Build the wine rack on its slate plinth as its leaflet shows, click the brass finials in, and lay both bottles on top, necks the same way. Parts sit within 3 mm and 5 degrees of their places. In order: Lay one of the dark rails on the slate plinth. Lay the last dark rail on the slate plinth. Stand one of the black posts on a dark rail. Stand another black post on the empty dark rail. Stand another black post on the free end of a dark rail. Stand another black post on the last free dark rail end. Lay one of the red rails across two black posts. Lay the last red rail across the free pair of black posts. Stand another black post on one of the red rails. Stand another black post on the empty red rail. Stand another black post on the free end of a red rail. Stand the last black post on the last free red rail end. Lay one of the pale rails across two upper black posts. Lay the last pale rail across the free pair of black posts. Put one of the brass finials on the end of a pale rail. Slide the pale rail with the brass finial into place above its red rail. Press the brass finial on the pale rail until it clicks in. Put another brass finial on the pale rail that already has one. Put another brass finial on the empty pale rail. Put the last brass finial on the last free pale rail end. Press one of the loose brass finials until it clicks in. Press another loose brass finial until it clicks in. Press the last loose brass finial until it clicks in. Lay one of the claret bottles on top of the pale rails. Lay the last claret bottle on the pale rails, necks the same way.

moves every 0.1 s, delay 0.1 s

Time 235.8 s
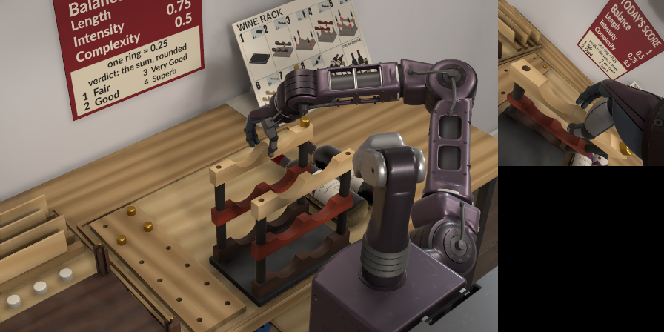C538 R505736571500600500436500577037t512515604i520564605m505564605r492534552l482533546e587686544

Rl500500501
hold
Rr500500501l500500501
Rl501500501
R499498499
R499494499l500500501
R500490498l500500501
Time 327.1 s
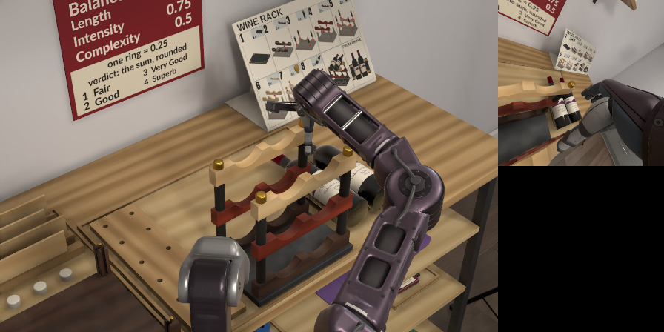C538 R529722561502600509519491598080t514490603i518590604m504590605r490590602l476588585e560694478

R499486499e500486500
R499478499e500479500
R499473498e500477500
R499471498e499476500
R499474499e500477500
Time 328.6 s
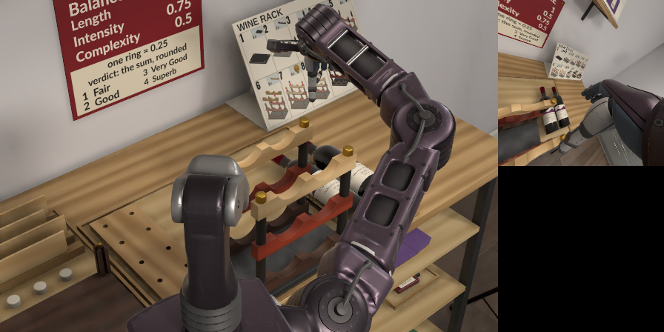C538 R529689561502600509519491598080t513490603i518590604m504590605r490590602l476588586e560662478

R499490498e502487500
hold
hold
hold
hold
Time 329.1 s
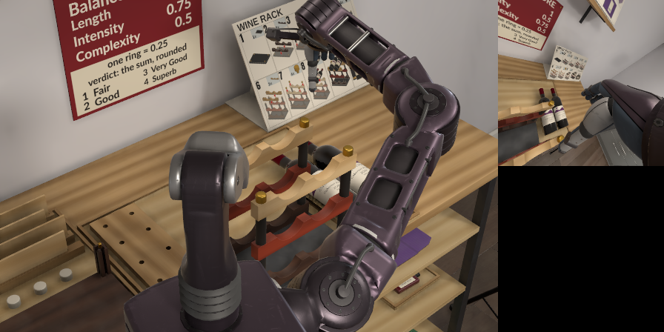C538 R529686561502600509519491598080t513490603i518590604m504590605r490590602l476588586e560658478

hold
B501498500
B504492500
B508484500
B512475500
B516466500
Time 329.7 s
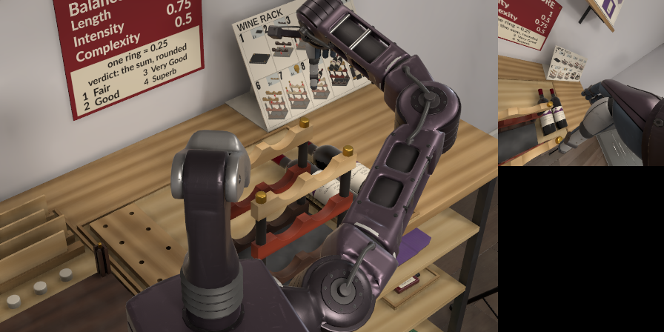C538 R531685564502600509519490598080t513490603i518590604m504590605r490590602l476588586e564659483

B519459500
B522454500
B524449500
B526444500
R498499499 B528441500
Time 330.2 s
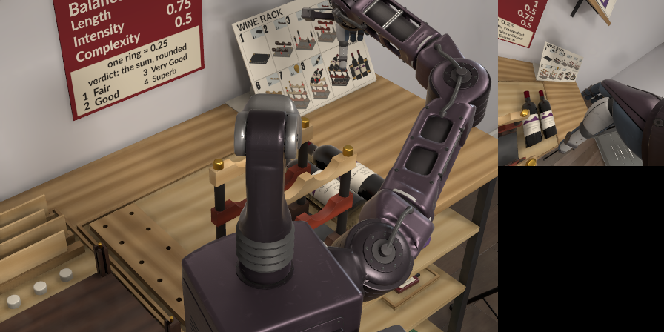C538 R548686584502600509519491598080t513490603i518590604m504590605r490590602l476588586e582658503

B529440500
B529439500
B528439500
B527442500
B526446500
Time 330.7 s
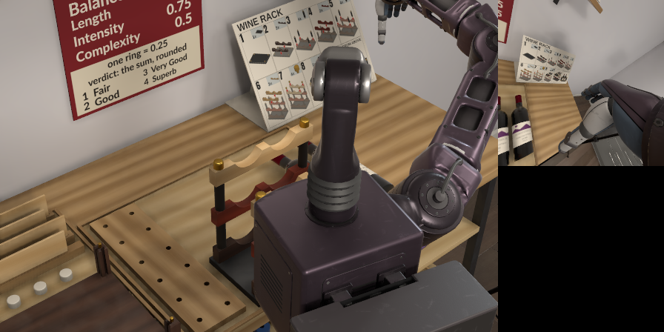C538 R570686610502600509519491598080t513490603i518590604m504590605r490590602l476588586e604658529

B524451500
B521456500
B518462500
B514469500
B511477500
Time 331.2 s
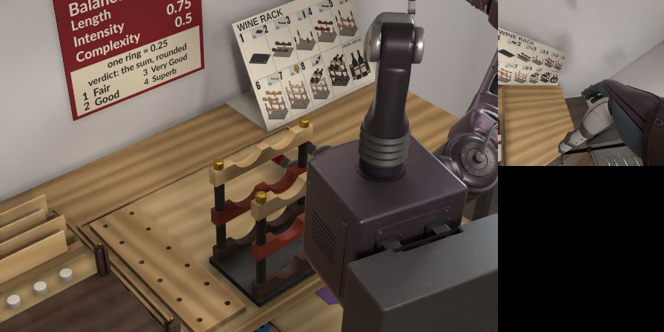C538 R587686630502600509519491598080t513490603i518590604m504590605r490590602l476588586e619658548

B507485500
hold
hold
hold
hold
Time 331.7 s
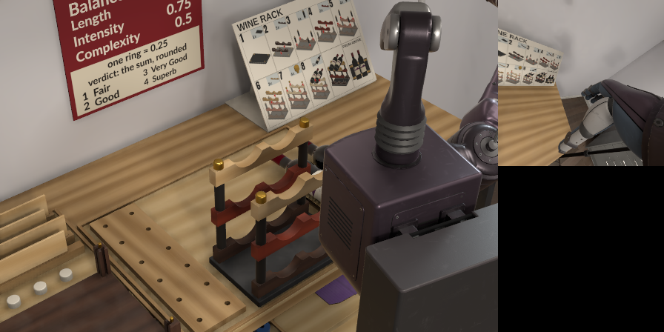C538 R590686634502600509519491598080t513490603i518590604m504590605r490590602l476588586e621658551

hold
hold
hold
hold
hold
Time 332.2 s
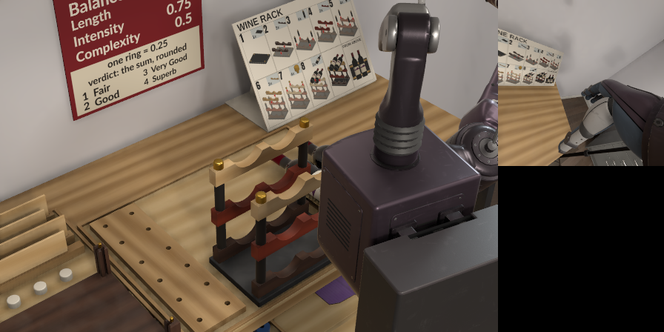C538 R590686634502600509519491598080t513490603i518590604m504590605r490590602l476588586e621658551

R497508497499502501500
R494519496498504502500
R490535495497507504500
R486544493496509506500
R484552492495511507500
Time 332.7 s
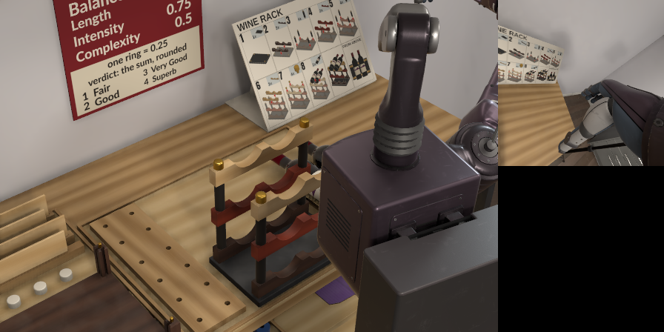C538 R588695633499600506525494597080t513490603i518590604m504590605r490590602l476588586e622662552

R483555491494511508500
R483556491494511507500
R483556491494511507500
R483556491494512507500e490516508
R484556491494512508500
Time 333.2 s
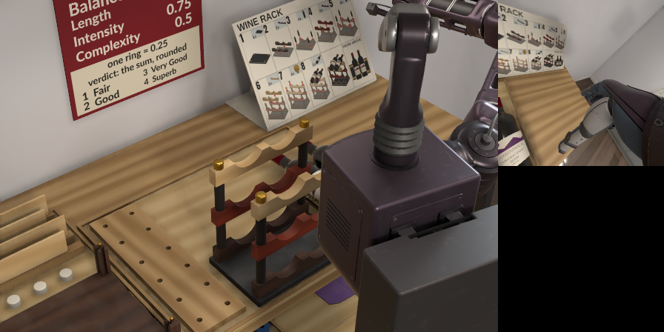C538 R579722629487599498543508590080t513490603i518590604m504590605r490590602l476588586e618671556

R484556491494512508500
R484556491495511507500
R483556490495511507500
R484556490494511507500
R484556490494512507500
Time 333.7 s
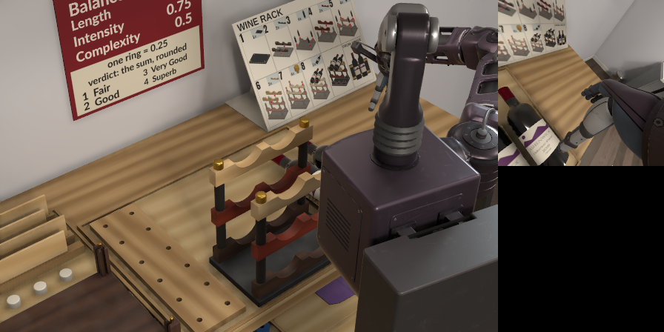C538 R571750625474596492558522579080t513490603i518590604m504590605r490590602l476588586e611682561

R484554491495511507500
R485548492496510507500
R488540493496508506500
R492528495497506504500
R494518496498504502500
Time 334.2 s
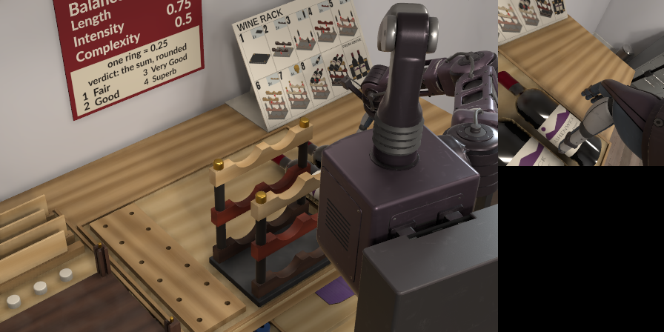C538 R565773621462592489566535566080t513490603i518590604m504590605r490590602l476588586e603695562

R497508497
hold
hold
hold
hold
R498505500
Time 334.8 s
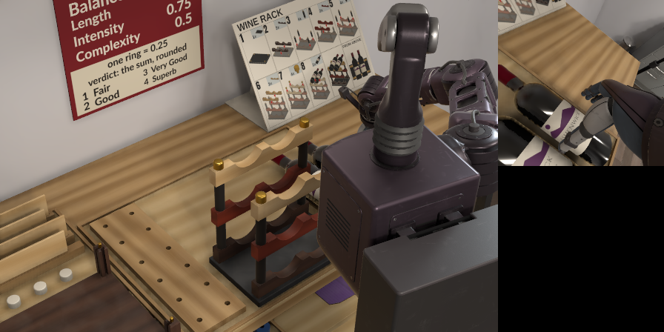C538 R563777620461591488568537564080t513490603i518590604m504590605r490590602l476588586e601696562

R497511500
R493520499
R491524498
R489525496
R490522496t499505501i500493501m500495500r500495500l500497502
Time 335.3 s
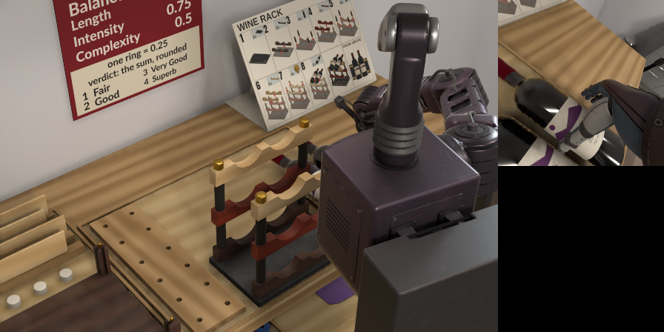C538 R561786620461591488567537564080t513490603i518590604m504590605r490590602l476588586e596702562

R492516497i500491501
R495510498t500503501i500492501m500495500l500497502
R497504498t500506500i500494500m500495500r500496500l500496502
R499501498i500499500m500495500r500496500l500496502
Rm500495500r500496500
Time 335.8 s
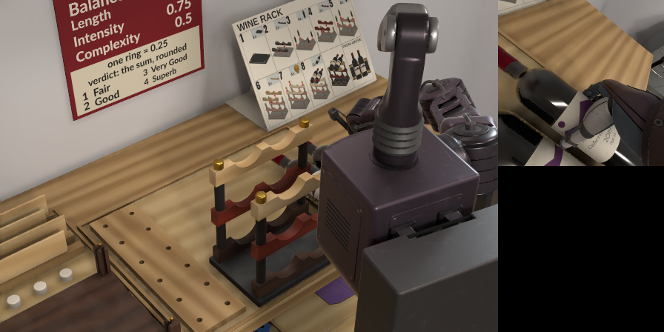C538 R558791620461591489568537564072t513497605i517581605m504582605r490583602l476582589e592706562

Rt500498500m499495500r500496500l500497501
Rt500502500i500497500m499500500r500493500l501495502
Rt500517501i500490501m500497500
Rt501532499i500483501m500493500r500497500
Rt502541495i500478500m500489499r500495500
Rm500490500r500494500l500498501
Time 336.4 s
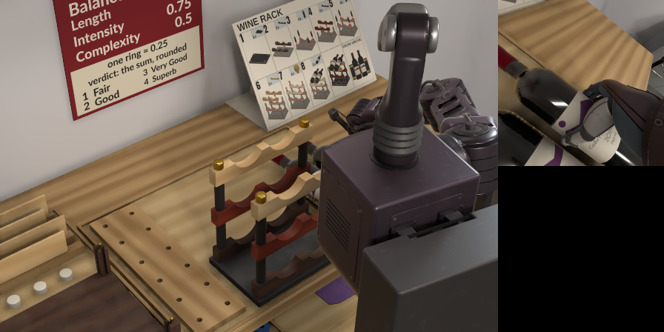C538 R558791620461591489568537564068t513499605i518580605m503580605r490579602l477577591e592706562

Ri499477500m500489500
hold
R499496499
R499491499i500477500l500498501
R499483499e507486502
R499473499e509479504
R500462498
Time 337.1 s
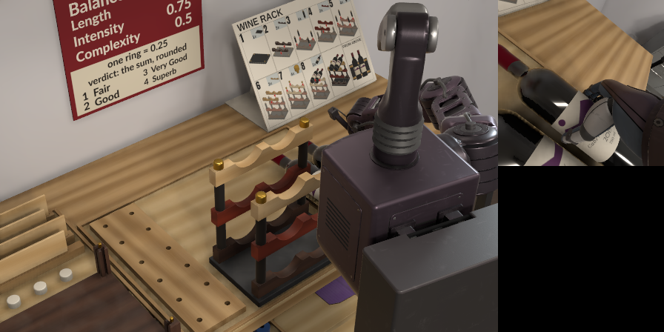C538 R558789620461591488568537564067t514500605i517581605m503580606r489579602l477577591e594702563

R501449498t499538495m501488499r501493500
R501442499
R500439499
R499440498
R499438498
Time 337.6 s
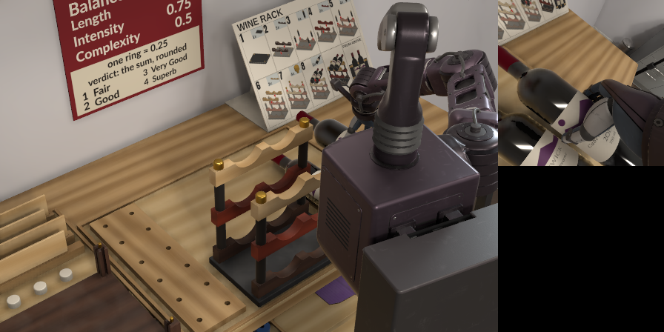C538 R559766620461592489568537564067t514500605i517580605m503580606r490579602l477577591e603687563

R500439498
R500439499
R499440497
R497441495e505470495
R492444490t498538495r501492501e500465495
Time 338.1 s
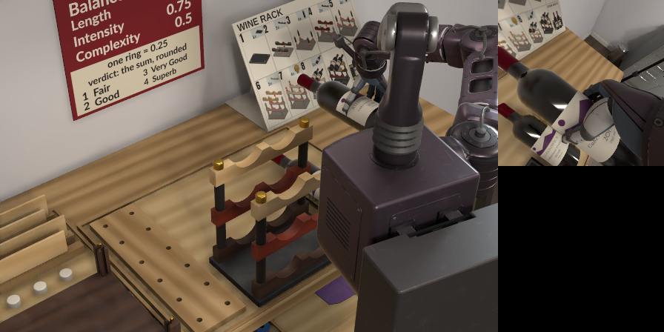C538 R558739620461591489568537564067t513500605i517580605m503580606r490579602l477577591e607675561

R487450483e497462494
R480456475e495464493
R475464468r501493500e494468493
R470471462e491470493
R467479458e487471493
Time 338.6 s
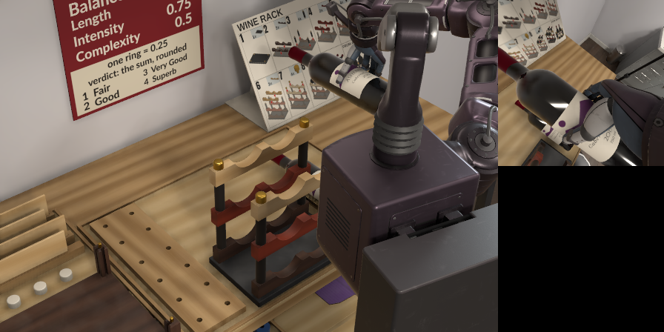C538 R550719610461591489568537564067t512500605i517580605m503580606r490579602l477577591e605658558

R465485456e484477495
R465490456500500501500e482482497
R465492456e477478495
R465494456t501538495e473478494
R465494456e471482495
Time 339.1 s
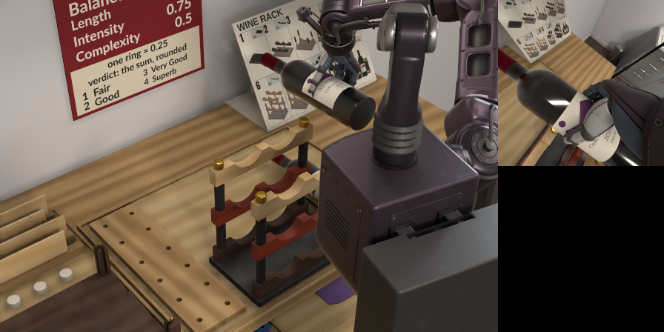C538 R533715590461591489568537564067t512500605i517580605m503580606r490579602l477577591e594647556

R465495456500500500500e470487496
R465495456e468489496
R465495456e464485491
R466495456e461481486
R468496458e462484485
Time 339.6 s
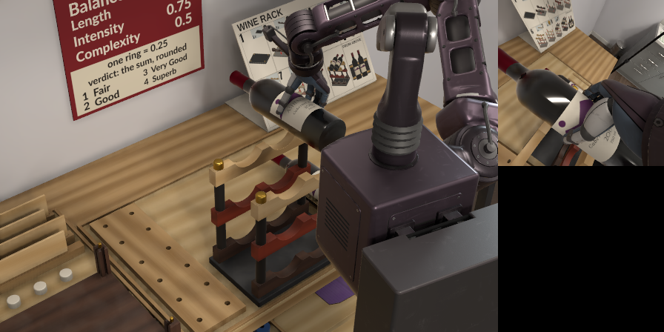C538 R516715569461591489568537564067t512500605i517580605m503580606r490579602l477577591e577640552

R472501464e467493490
R478507471e473503497
R486514481e480510502
R493518489
R498518494
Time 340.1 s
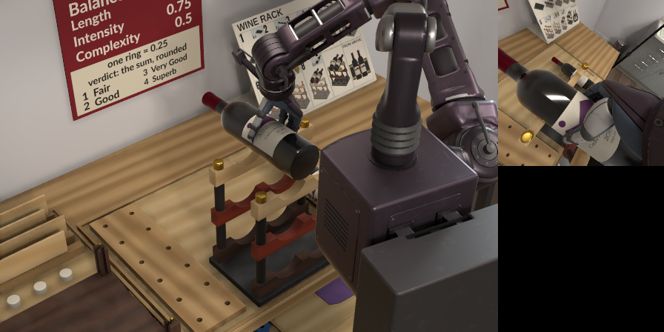C538 R505719555461591489568536564067t512500605i517580605m503580606r490579602l477577591e565641550

R500513497
R500507497
hold
R501497498t502538495r500493501l499497501
hold
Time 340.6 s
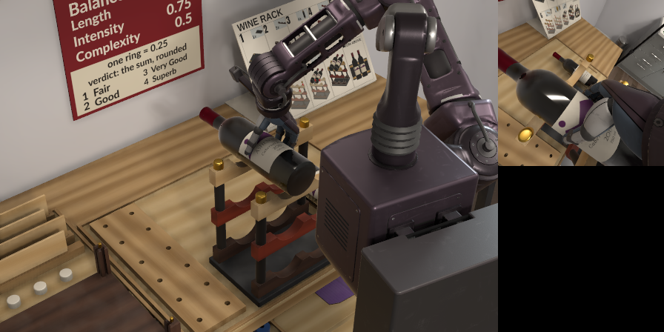C538 R505726555461591489568537564067t512500605i517580605m503580606r490579602l477577591e563643551

hold
hold
hold
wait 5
R499499498501500501500
R498502499502499501500
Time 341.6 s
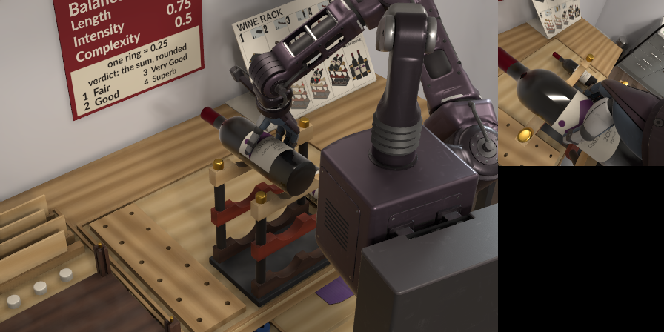C538 R505725555461591489568537564067t513500605i517580605m503580606r489579603l476576591e563643551

R498505499
R499505499
R500504498
R501502498
R501501498
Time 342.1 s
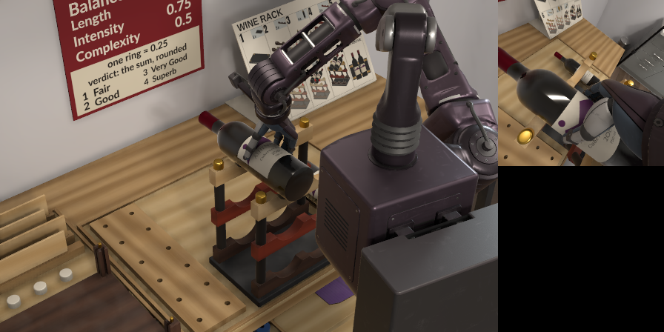C538 R504729555460591490567536565067t513500605i517580605m503580606r489579603l476576591e561645552

R501500498
R500499498t500538495r500494500l501497501
R500500498e501506504
Re502506504
hold
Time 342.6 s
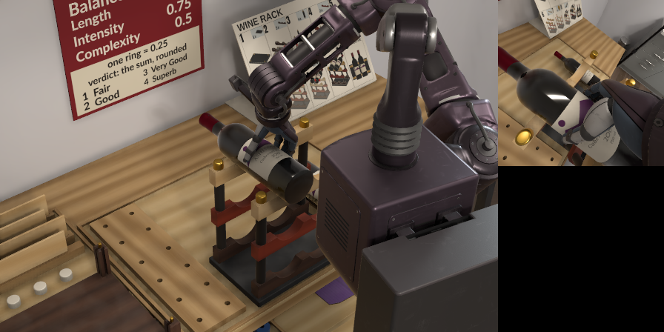C538 R504730555460591490567536565067t513500605i517580605m503580606r489579602l477576591e561647553

hold
hold
R500502498t499530497i500483500m501492499r501495500l500498501
R500501498t499510501i500494501m500497500r500498500l500499500
Rt500499500i500501500m500501500r500501500l500501500
R499499498t500498500i500504500m500504500r500504500l500503499
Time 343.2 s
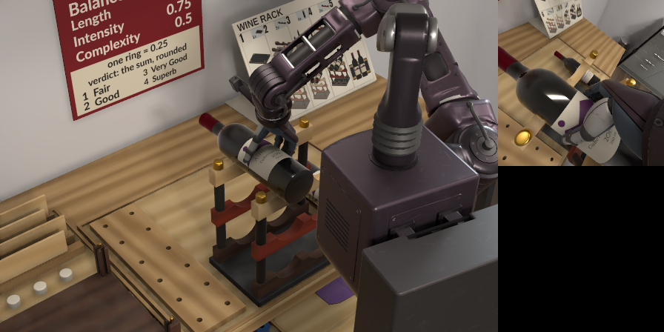C538 R504730555460591490567536565070t514497604i517580605m503579605r489578602l478576591e562647553

Rt500497500m500506500r500504500
R499498498t499493499i500507499m500509500r500507500l499512494
R502493499r500506500l499510495
R505486500i500505499r500506500
R506475501r500504500
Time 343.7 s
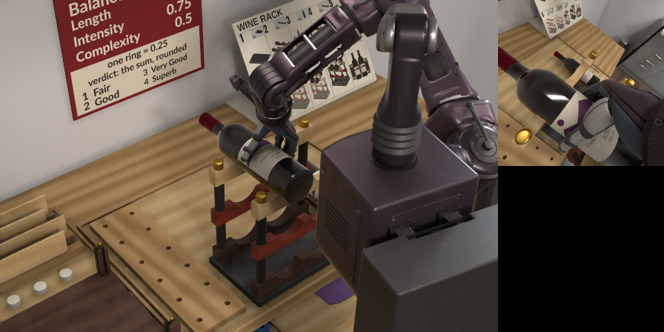C538 R505728555460591490567536565080t513490603i517588604m503589606r489587602l477586587e563646553

R506468501r500503500e516481493
R505466502e514477489
R506471504e513478487
R512483514499500500500e518488495
R520495525e526500504
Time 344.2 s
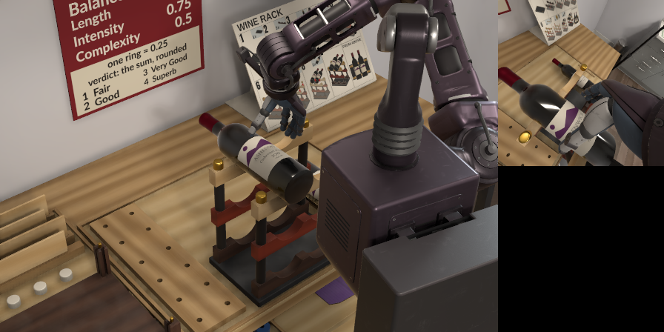C538 R509715558460591490567537565080t513489603i517590604m503589605r489590602l477586587e571637549

R528505536498500501500e533509511
R534509543e539518515
R537510546499500501500
R537511545499500501500
R536512544499500501500
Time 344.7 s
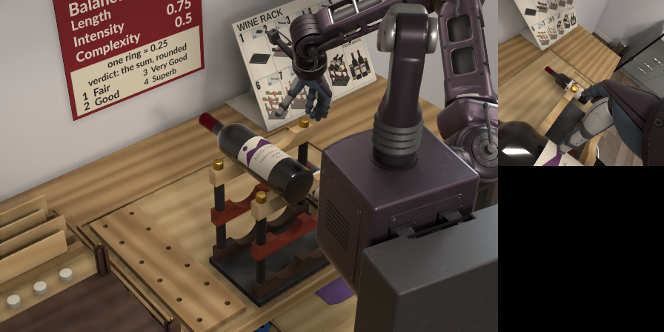C538 R525718578458590487566540564080t513489603i517590604m503589605r489590602l477586587e588645555

R536513544499500501500
R535516544499500501500
R534521542
R531528539499500501500e520534509
R529536535e517538509
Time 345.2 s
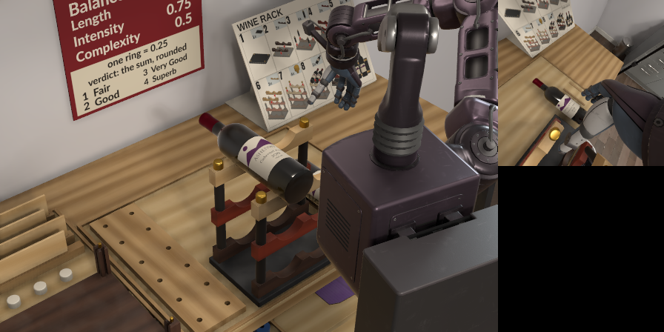C538 R541728599457589484565543563080t513489603i517590604m503590605r489590602l477586587e601657559

R522544527e511541509
R516551519e505540508
R508556510e499541508
R502559503e496540506
R499559499e492537505
